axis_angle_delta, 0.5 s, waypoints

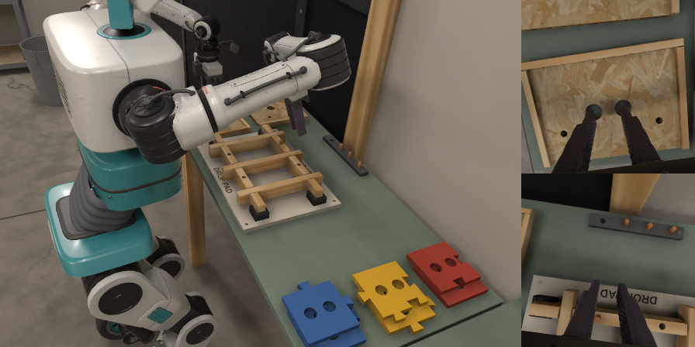R 516 -9 88, 32 -3 -95, -11 -99 0, 26. L 376 300 33, 0 0 -100, -6 -100 0, 37. Base. Camera -125 -842 707, 42 68 -60, 87 -50 5

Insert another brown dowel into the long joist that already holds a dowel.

right position: 12.5 -3.4 -3.6; rotation: 0.09 1.00 -0.04 3.5
left position: 0.0 0.0 0.0
base: 0.0 0.0 0.0
